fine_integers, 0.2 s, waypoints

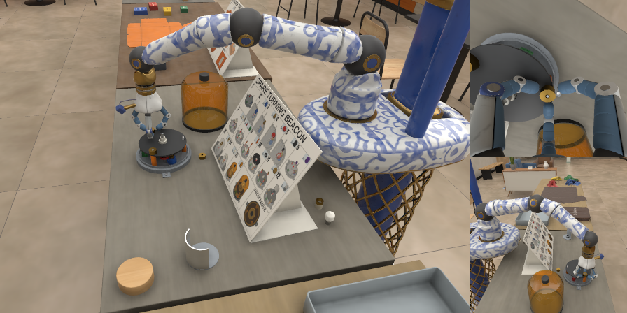R 656 -181 62, 0 0 -100, -9 -100 0, 35, tips 0 -25 133, 22 13 133, -22 13 132. Base. Camera 635 848 722, -20 -77 -60, -97 23 4
65628,-18085,6193,-31346,1441,60,3463,0,-2524,13282,2161,1252,13267,-2227,1288,13240,0,0,0

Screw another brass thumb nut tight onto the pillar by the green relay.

65642,-18045,6262,-29082,-11782,-61,3554,0,-2516,13281,2181,1207,13310,-2317,1281,13238,0,5,7
